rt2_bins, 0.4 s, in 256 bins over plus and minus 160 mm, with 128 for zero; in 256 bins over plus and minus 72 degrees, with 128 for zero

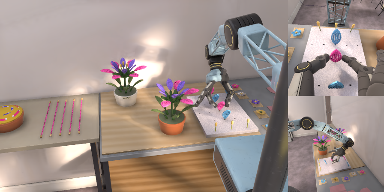R 765 -2 76, -68 1 -73, -2 100 4, 36, tips 0 -32 176, 30 120 160, 0 28 178, -30 116 164. Camera -433 467 864, 86 -6 -51, -9 -100 -3

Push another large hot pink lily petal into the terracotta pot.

0 128 128 133 128 128 128 200 128 128 128 128 128 128 128 128 128 128 129 127
